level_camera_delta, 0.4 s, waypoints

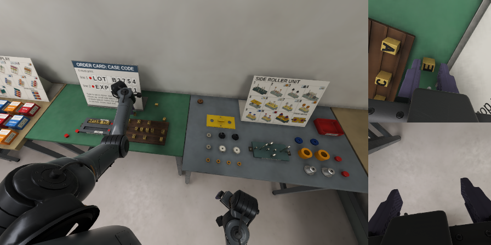R 202 744 6, 0 100 0, 74 0 -67, 94. L -358 756 557, 0 100 0, -8 0 100, 29. Base. Head 42 59. Camera 1666, 0 85 52, 100 0 0

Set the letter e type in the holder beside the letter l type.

R500500500 L501525500500499500500 B500500500 E499500
